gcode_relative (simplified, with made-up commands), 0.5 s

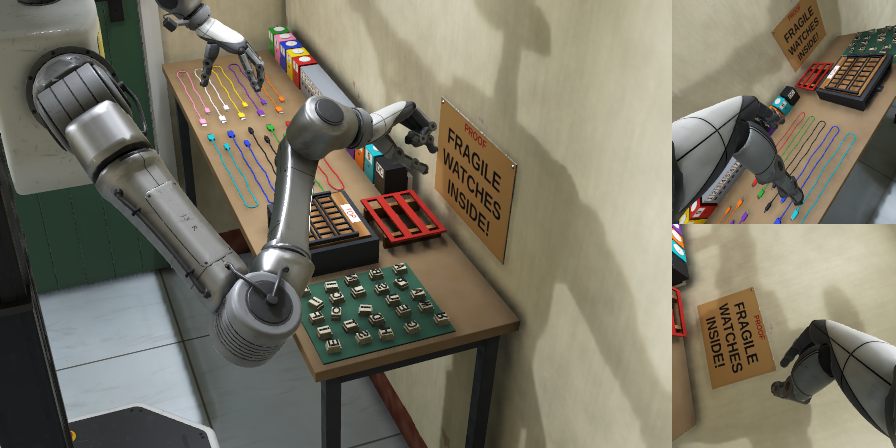R 620 -238 331, 67 -24 -70, 66 63 42, 15, tips 15 28 134, 16 72 136, 7 47 80, -11 44 72. L 425 359 238, 0 0 -100, -91 42 0, 104, tips 9 10 133, 25 -112 135, 6 -113 135, -11 -113 131. Base. Camera 37 -1388 1048, 29 78 -56, 94 -34 0

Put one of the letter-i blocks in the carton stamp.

T1 G91 G1 X-79.0 Y-32.7 Z-140.0 A15.9 B30.1 C-19.7 S15.5
